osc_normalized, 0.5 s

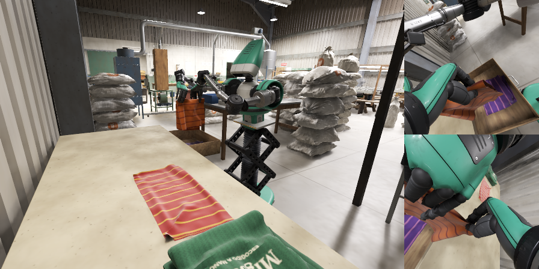R 516 -169 1084, 25 2 -97, 0 100 3, 0, tips 15 35 124, 21 48 125, 5 49 126, -13 47 122, -28 49 109. L 373 -178 1078, -5 -3 -100, 0 100 -3, 0, tips 15 -32 124, 21 -46 124, 5 -47 125, -12 -47 122, -28 -86 110. Base. Camera 1081 1140 1268, -47 -83 -29, -87 49 1

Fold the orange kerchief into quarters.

[-0.001, -0.002, 0.000, 0.000, 0.000, 0.000, 1.00, 0.000, 0.000, 0.000, 0.000, 0.000, 0.000, 0.000, 0.000, 0.000, 0.000, 0.000, 0.000, 0.000, 0.000, 0.000, 0.000, 0.000, 0.000, 0.000, 0.000, 0.000, 1.00, 0.000, 0.000, 0.000, 0.000, 0.000, 0.000, 0.000, 0.000, 0.000, 0.000, 0.000, 0.000, 0.000, 0.000, 0.000, -0.140, -0.491, -0.002]
